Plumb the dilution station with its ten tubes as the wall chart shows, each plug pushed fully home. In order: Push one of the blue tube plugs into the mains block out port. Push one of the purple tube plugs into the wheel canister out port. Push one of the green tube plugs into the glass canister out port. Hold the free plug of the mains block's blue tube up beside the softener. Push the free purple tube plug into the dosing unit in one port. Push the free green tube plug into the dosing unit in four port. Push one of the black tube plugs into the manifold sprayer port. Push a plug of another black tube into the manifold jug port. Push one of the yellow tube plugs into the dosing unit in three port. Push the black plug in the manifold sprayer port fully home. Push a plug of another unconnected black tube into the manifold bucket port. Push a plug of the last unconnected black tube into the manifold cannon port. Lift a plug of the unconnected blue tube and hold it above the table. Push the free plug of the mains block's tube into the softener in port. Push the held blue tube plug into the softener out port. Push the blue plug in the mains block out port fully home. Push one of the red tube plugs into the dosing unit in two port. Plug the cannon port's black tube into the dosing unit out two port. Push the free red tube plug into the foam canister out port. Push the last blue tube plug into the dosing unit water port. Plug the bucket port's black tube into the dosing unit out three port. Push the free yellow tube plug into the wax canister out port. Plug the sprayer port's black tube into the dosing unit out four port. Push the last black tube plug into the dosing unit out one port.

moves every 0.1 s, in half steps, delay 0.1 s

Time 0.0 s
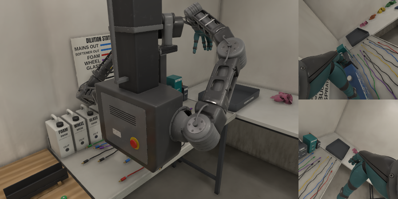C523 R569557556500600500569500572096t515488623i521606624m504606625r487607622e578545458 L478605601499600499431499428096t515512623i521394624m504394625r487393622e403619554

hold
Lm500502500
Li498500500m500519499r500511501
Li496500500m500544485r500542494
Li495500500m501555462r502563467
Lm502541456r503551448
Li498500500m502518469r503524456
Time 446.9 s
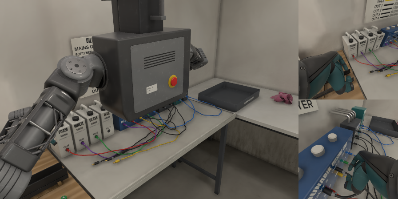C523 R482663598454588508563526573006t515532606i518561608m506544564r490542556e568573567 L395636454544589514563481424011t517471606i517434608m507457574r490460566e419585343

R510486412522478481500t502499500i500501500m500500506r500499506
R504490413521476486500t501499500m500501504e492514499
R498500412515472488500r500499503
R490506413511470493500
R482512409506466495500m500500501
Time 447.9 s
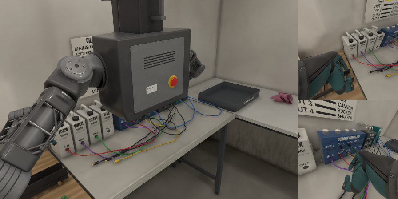C523 R477665549462592506514499599011t517529606i518566608m506544574r490541566e563584564 L395636454544589514563481424011t517471606i517434608m507457574r490460566e419585343

R470522413498462500500
R470526415500462500500
R471530421500464502500e467534490
R473534424500466500500e463532492
R472536431500468500500e463530490
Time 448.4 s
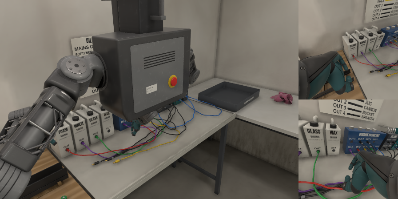C523 R469672527462592493480499598011t517529606i518566608m506544574r490541566e556593561 L394636454544589514563481424011t517471606i517434608m507457574r490460566e419585343

R473540435498470500500e464530486
R473544437498470500500e464530486
R473548439500468500500e462530484
R473548439500470500500e462528482
R473546443498472500500e462526482
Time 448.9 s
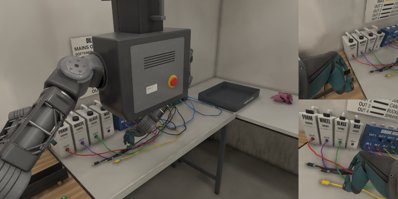C523 R462682511465592483456499590011t517529606i518566608m506544574r490541566e545601558 L395636454544589514563481424011t517471606i517434608m507457574r490460566e419585343

R479538454498476500500e468520485
R485526470500484500500
R492514485500492500500
hold
hold
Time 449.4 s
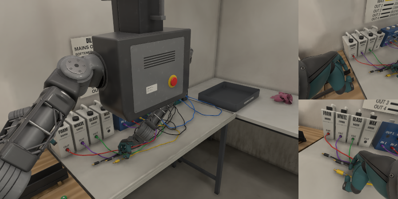C523 R457691500469592477440500580011t517529606i518566608m506544574r490541566e538606554 L394636454544589514563481424011t517471606i517434608m507457574r490460566e419585343

hold
hold
R488504497500502500500
R473512495500504500500
R465520492498506502500
R467524490498506502500
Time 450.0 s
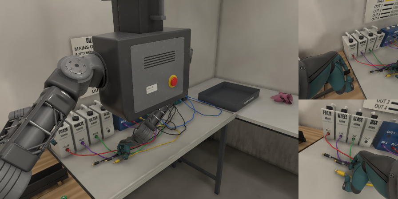C523 R456692500468592477441500581011t517529606i518566608m506544574r490541566e536608553 L395636454544589514563481424011t517471606i517434608m507457574r490460566e419585343

R483526490
R497524492500500500500e487510489
R504524496e491506493
R502524500e493506493
R502516498
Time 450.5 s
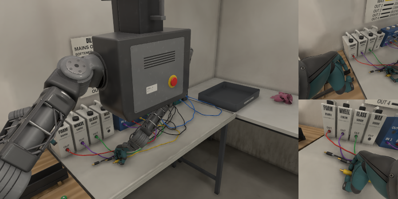C523 R450698498467592477443500582011t517529606i518565608m506544574r490541566e532611549 L395636454544589514563481424011t517471606i517434608m507457574r490460566e419585343

Rt500504501i500496501
Ri500496501
hold
R504514498i500496501
Rt499502501i500496501
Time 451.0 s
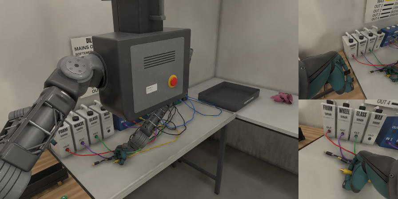C523 R450699498466591478443499582006t518532606i518563607m506544574r490541566e532612549 L394636454544589514563481424011t517471606i517434608m507457574r490460566e419585343

Rt499498501i500496501
Rt499497501i500496501
Rt499502499i500497499
Rt500512495i502491495m500500498r500500498
Rt501519491i503485491m500500497r500500497
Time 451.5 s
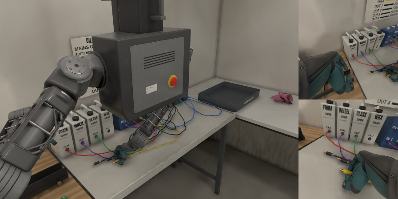C523 R450699498466591478443499582005t519531605i518558607m506544574r490541566e531612549 L394636454544589514563481424011t517471606i517434608m507457574r490460566e419585343

R504502498t501520490i503483490m500500497
R504482500m500500497r500500497
R502460502500504500500i503483490m500500497r500500497
R499446508500508500500t502515492i502486492m500500497e508486515
R500448518500518500500t501510495i501490495m500500497r500500497e505490511
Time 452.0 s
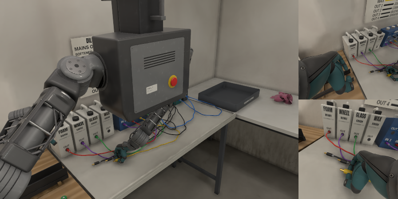C523 R451695498467592478444500583000t517536605i519558607m506544569r490541561e533611550 L395636454544589514563481424011t517471606i517434608m507457574r490460566e419585343

R499454526500528500500t501507497i501492497m500500497
R500464532502536498500t502508496i502491496m500500497r500501497
R500474536502538498500t502511494i502489494m500500497
R499482540500540500500t501509495i502491494r500501498
R499490544500540500500t501508496i502492495m500501498r500501498e497506490
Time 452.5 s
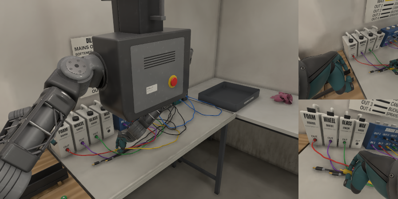C523 R451684505463592487467500594001t518535606i518558607m506544565r490542557e535610550 L394636454544589514563481424011t517471606i517434608m507457574r490460566e419585343

R497494545502538500500
R495494545502538500500r500501499
R497494545500538500500
R497496545500540500500
R497496545500540498500e487510489
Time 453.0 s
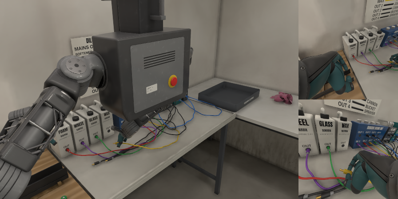C523 R450682517461592501502500600002t517535605i520558607m506545563r490543555e535613547 L395636454544589514563481424011t517471606i517434608m507457574r490460566e419585343

R495494545500538500500e489510487
R493496547500538500500e500516478
R493500545496536500500e507520469
R489504544492536503500e508520467
R485506546489534507500t501509495e505516473
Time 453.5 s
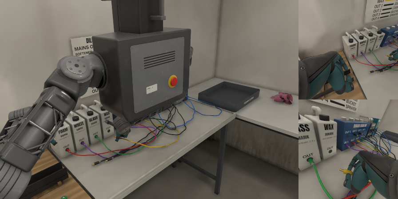C523 R449681530463592513537502593002t517535605i520558607m506545563r490543555e534616542 L395636454544589514563481424011t517471606i517434608m507457574r490460566e419585343

R483512546485532510500t501511494i501489494e500508486
R479516547483530512500t502513493i502487493e497506492
R477516545479528512500i502488493e500512480
R477518543477528513500t502510495i502490495e500512478
R477518545481526512500t502511494i502490494
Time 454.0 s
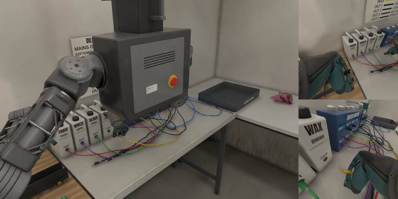C523 R444684542459590510561519577001t517535605i518557607m506545563r490543555e534619537 L394636454544589514563481424011t517471606i517434608m507457574r490460566e419585343

R473518545485522512500t502513493i502488493
R472516539489516509500
R475514531494508505500t502509496i501491495
R480510522i496493496
R491504511500500500500t503508496
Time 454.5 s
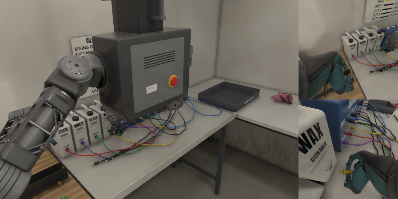C523 R437689552452588507571534562001t516535606i524557607m506545563r490543555e530620535 L395636454544589514563481424011t517471606i517434608m507457574r490460566e419585343

R498500502
hold
hold
hold
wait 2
R491500505500502502500
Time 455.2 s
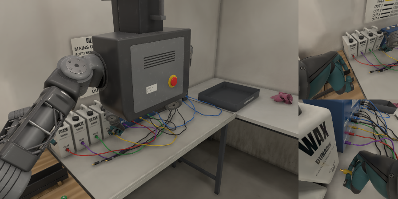C523 R436689554452588507571534562002t517535606i518558607m506545563r490543555e529620535 L395636454544589514563481424011t517471606i517434608m507457574r490460566e419585343

R483498510502504504500
R479498512502504504500
R485498512
R489500511
R491500509
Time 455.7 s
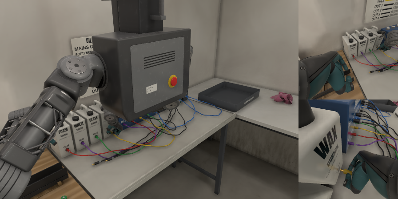C523 R432689557451587509571535561002t517535606i518558607m506545563r490543555e526620535 L394636454544589514563481424011t517471606i517434608m507457574r490460566e419585343

R492500505
hold
hold
Rt502511495i502491495
Rt502513493i502489493
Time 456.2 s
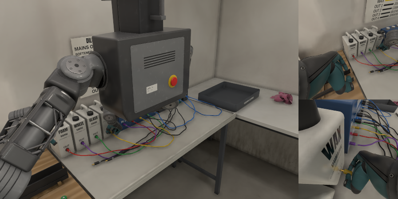C523 R431689557451587509571535561002t517535606i518558607m506545563r490543555e525620535 L395636454544589514563481424011t517471606i517434608m507457574r490460566e419585343

Rt502515492i503487492
Rt502517491i503485491
Rt503518489i504484489
R498500502t503517490i503484490
R497496506t502513493i502488493m500501499r500501499
